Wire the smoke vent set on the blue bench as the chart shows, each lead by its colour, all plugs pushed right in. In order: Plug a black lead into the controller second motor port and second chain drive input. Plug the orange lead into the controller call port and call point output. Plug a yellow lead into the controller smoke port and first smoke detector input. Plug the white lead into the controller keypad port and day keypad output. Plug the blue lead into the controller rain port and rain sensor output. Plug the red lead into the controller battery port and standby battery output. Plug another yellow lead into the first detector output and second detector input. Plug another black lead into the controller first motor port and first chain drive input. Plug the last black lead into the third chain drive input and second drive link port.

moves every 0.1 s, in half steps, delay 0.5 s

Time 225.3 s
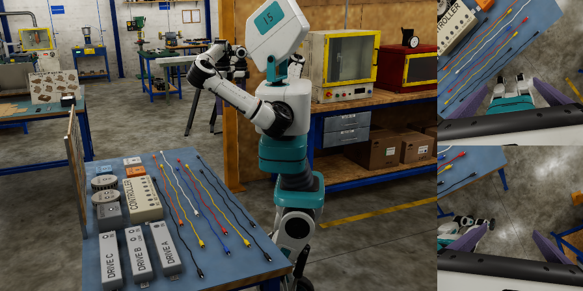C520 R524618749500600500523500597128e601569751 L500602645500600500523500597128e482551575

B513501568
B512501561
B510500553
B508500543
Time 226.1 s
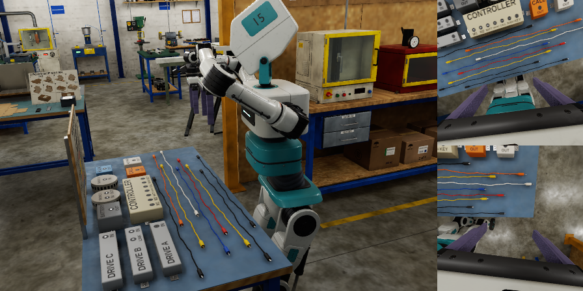C520 R463619716500600500480500598128e531569751 L485602612500600500480500598128e498551541

L500500502
hold
hold
hold
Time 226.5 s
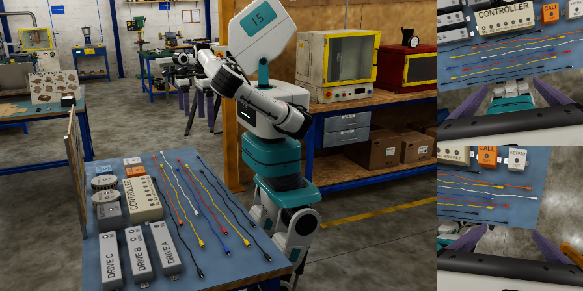C520 R453618707500600500471500596128e515569747 L483602605500600500471500596128e503551534

R500502500
R498508498496498498500
R497518492490496497500
R495530486485494495500e487542509
R492540479481490494500e479558510
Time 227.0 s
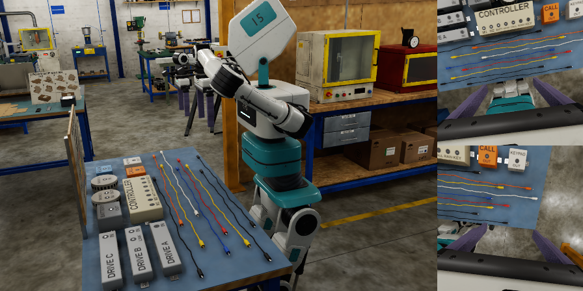C520 R453618707500600500471500596128e514569746 L483602605500600500471500596128e503551535

R489548469479486492500e471566507
R486552455477482492500e462570502
R484556439475478490500e453574492
R485556425475472490500e442576485
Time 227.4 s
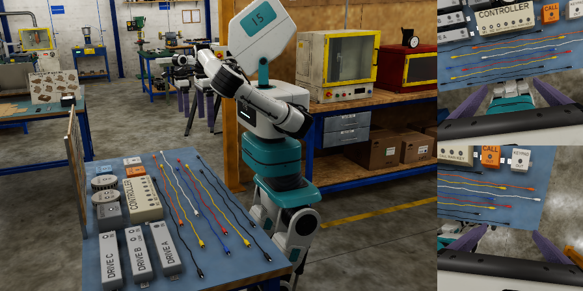C520 R452621706502600495469505595128e514571747 L483602605500600500471500596128e503551535

R485552411477466492500e431572472
R484546399479462494500e424556461
R488540393484456496500e419546449
R492532394488452499500e418538440
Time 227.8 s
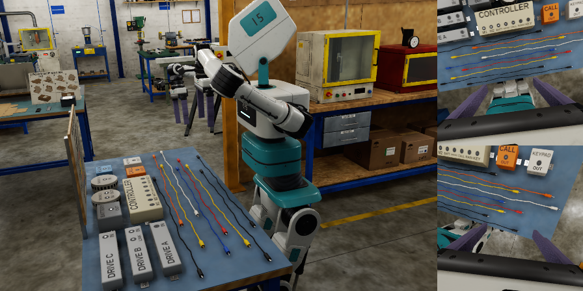C520 R450632698509597478459523588128e507585748 L483602605500600500471500596128e503550534

R496526400494452501500e421520435
R499520408500452502500e425504431
R498514418503454506500e433496430
R499510428505458508500e444484435
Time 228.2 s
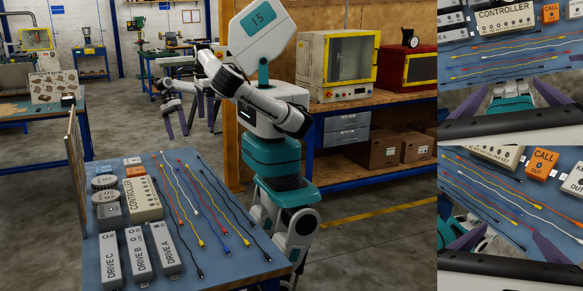C520 R446643677523591467439540569128e492601742 L483603605500600500471500596128e503551535

R500506442507464507500e452480438
R500502454509470507500e463478447
R499502466507476507500e474478460
R498500478505482506500e483484471
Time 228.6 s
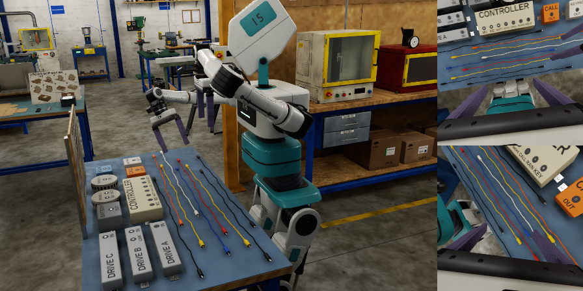C520 R445649656535591475419542540128e474606728 L483602605500600500471500596128e503551535

R499500488504490504500e490490483
hold
hold
hold
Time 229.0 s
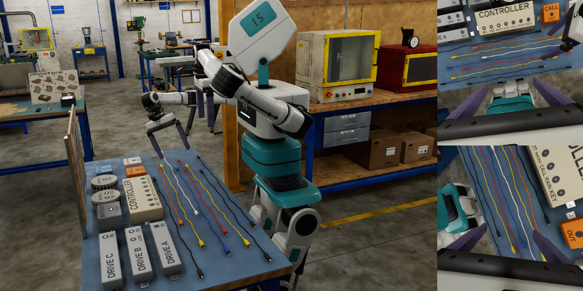C520 R445650644535593490409536519128e462602713 L483602605500600500471500596128e503551535

hold
R500500500500500500460 L500502500504496498460
R500500498500500500460 L500504498509492493460
R500500498500500500460 L500508496519486486460
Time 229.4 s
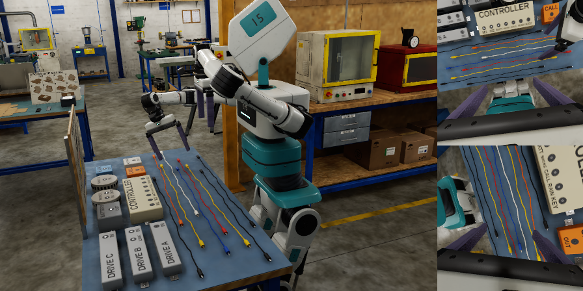C520 R445650641533594495407533514128e460599709 L483602605500600500471500596128e503551535

R498500498500500500460 L498512496526478481500
R498502496500498500460 L496514496532472477500
R498502496500498502460 L495512494534470473460
R498502496502498502460 L493510495536468472460
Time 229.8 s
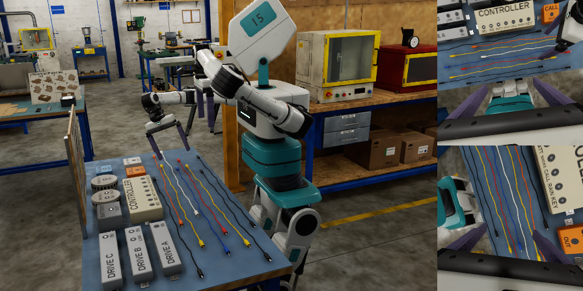C520 R445650642533594495407533514127e460599709 L483603605501600502469498595128e503551534

R498500496502498500460 L491508495536466472460
R498500496502498500472 L489506493533464471472
R498502498502498502500e497488494 L485506493531464471500e527548447
R498502496504496504500e498482496 L483506492530464473500
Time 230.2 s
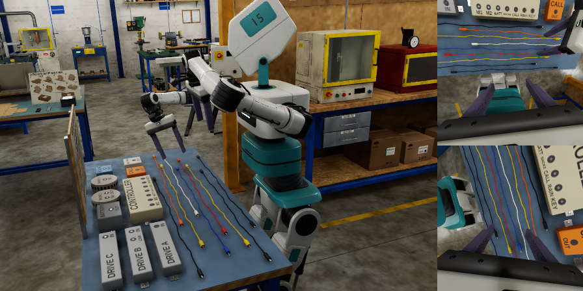C520 R444650641533594495407533513080e459599708 L483605605514596524452486586078e503559524

R498500496504496504500 L483504490530464473500
R497502494504496502500 L479502488529462471500
R496502496504496502500 L475502486529462471500
R496502496504496504500e495484490 L472502485527462471500
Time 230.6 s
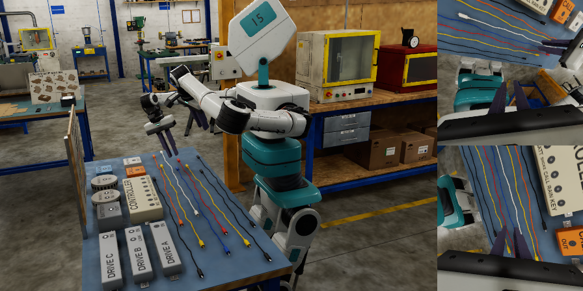C520 R444650640532595497406532512020e459599707 L480607603524581553427479565020e506573511

R496502496507494505500 L470500483527462471500
R495502494506494503500 L468500479527460471500
R495502494506494503500e494488484 L466502477525460471500
R495502494507494505500 L463502475526460473500
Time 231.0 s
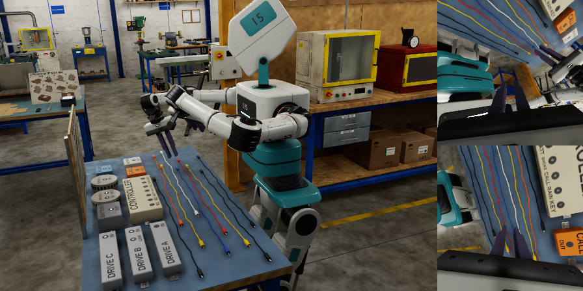C520 R443651639530595501405530510020e458597705 L476608601521562576408486537020e513583500

R495504494507494505500 L461502474526460473500
R495506492506492503500e494488480 L459502472525460471500e529516489
R491504493507492505500e494482480 L457500470526458473500e548518481
R491502493509492505500e494482478 L457498468526456475500e549518483
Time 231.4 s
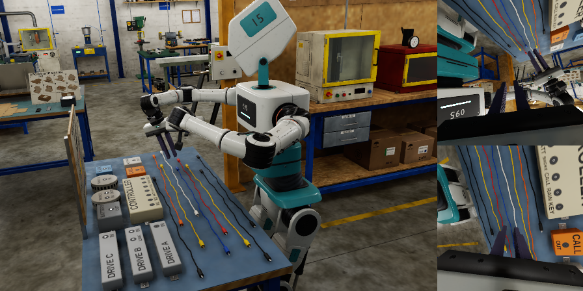C520 R442651638528596506404527508020e456594702 L469608597507541591400503506020e523593492

R493504493509492505500e496482478 L457498466526458473500
R491506491509490505500e496484476 L455500466526458473500
R491506493509490507500e496482474 L453498466526456475500
R491504491511490507500e495482468 L453494468524456478500
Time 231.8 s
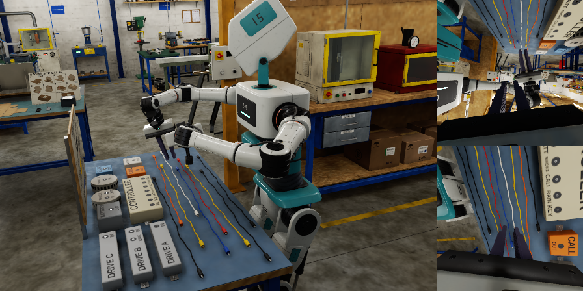C520 R441652637524596513403523504020e455592698 L460608591485524596406526479020e533598487

R491506491513490507500e494488462 L455494468524456478500
R487508489513488509500e497488464 L453492468524454480500
R485510489513486509500 L453492470524454480500
R485510487513484511500e498486456 L453492470522452482500
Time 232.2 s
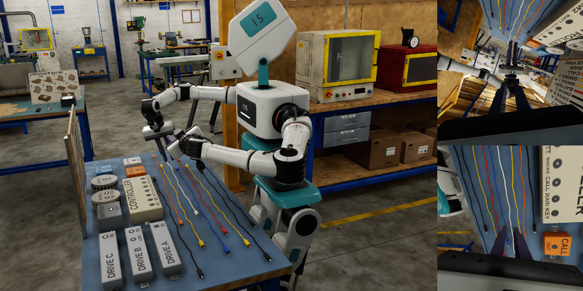C520 R439653635519596521402519498020e454588692 L450608584457511590424550458020e542601484

R487512487515484511500e499482452 L455496470520452480500
R485512487515484511500e502484454 L459506466516450478500
R485514487515484511500e501494452 L460516458510450479500
R485514489515484511500 L465530449504450478500
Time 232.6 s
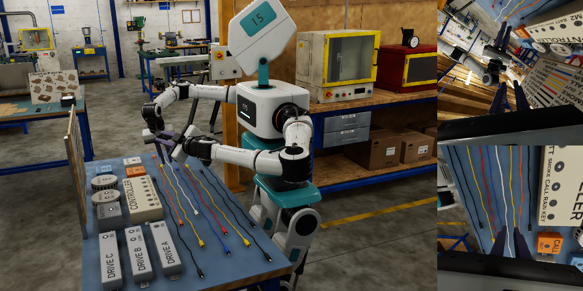C520 R437655633511594531401514491020e453585684 L440607577430506572451570447020e547600483

R485514489515484511500e504496455 L470542439500450474500
R487512491515486511500e508486455 L477552428495450472500
R489510493513486509500e507492463 L484558419491450473500
R491510495511488507500e505500469 L494562412489450471500
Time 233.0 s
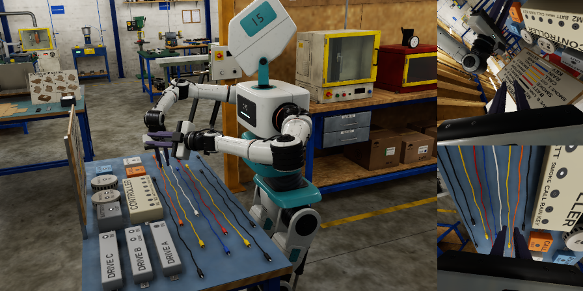C520 R433657630499591543402508481020e452582674 L430607570410510543483583446020e541592484

R492512497511490507500e504506476 L503564407489452471500
R494510497511490507500 L513566404491454469500
R496510496509490507500 L521564402491454469500
R494508497509490507500 L531564403491454469500
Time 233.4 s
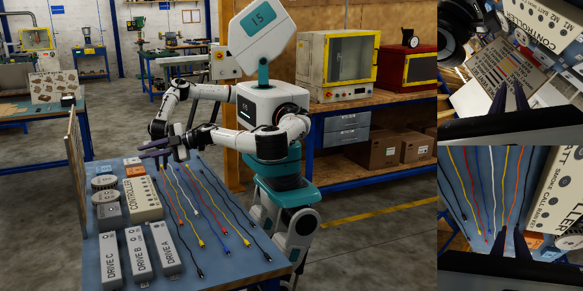C520 R430660628487584552405504470020e453580664 L424617555404528507520581446020e531587488

R494508499509490505500 L541564408491454469500
R496508500506492503500 L552564411493454467500e475502516
R498508500506494503500 L560562416495454466500e479502514
R498508500506494503500 L567558421497456466500
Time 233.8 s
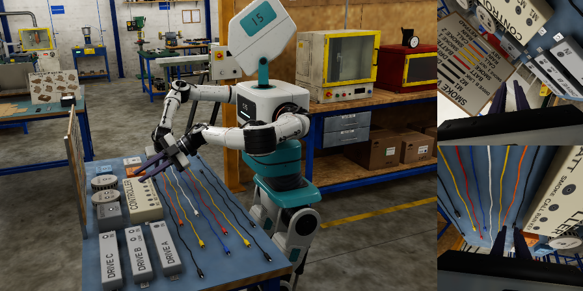C520 R429663627478579558407502463020e454581658 L425631535417548472556569454020e524584493

R498506500504496504500 L575558425497456466500
R498506500502496504500 L582554432497456466500
R498506500502498502500 L585552444499456466500
R498506500502498500500 L582544454501460468500
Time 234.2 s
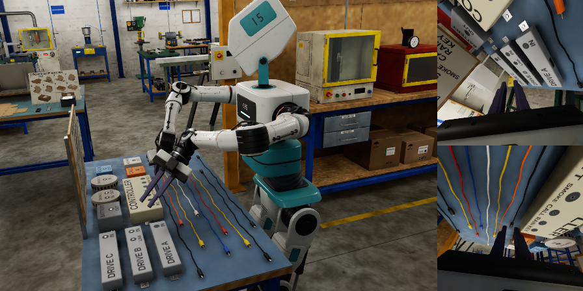C520 R427664627472574560410501457020e455583654 L435645514446563444583549475020e519585496

R498506500 L577538463503464472500e496514502
Re500502500 L568530473502470476500e494502505
R500502500500500502500 L553522483502476482500e493492507
R500502502 L533512489501484488500
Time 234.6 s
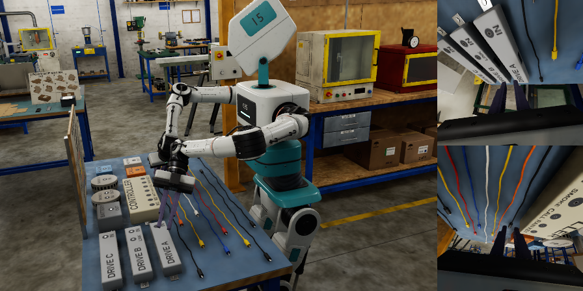C520 R427666627468572562411500454020e455584653 L452658498485571431597525505020e517588497

L520506494501490492500
R498500500 L510504499
L502502500
hold
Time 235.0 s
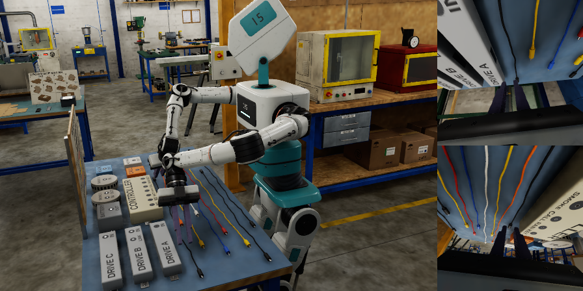C520 R427667627467571562412500453020e455585652 L468666491517571432595505529020e515591498

hold
R495508513 L505508487
R487518527 L513518471
R474530545500498500500 L522528454
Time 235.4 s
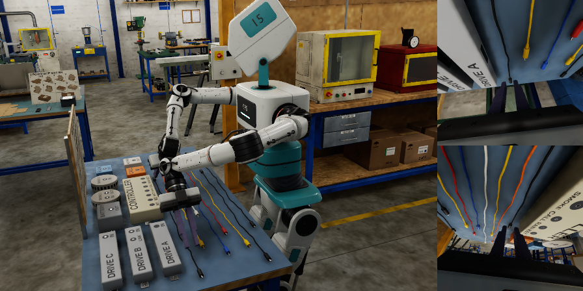C520 R427667627467571562412500453020e455585652 L472667490525571434593500536020e515591498

R469536555500496498500e489504537 L527536441498502500500
R473538551 L525538447
R480534538 L518534460
R486528523 L510526477
R493518511 L505518489
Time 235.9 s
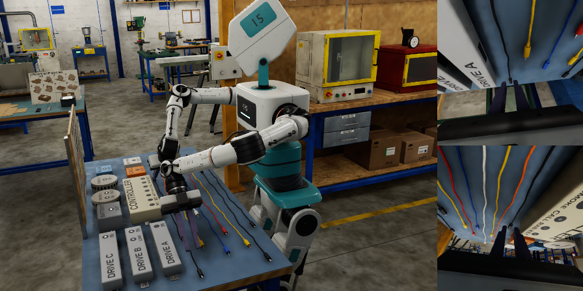C520 R425669630467571562412500453020e455586654 L473669487525571434593500536020e517592497

hold
R498510504502500500500 L502508496
R498510504502500500480 L502508496500500500480
hold
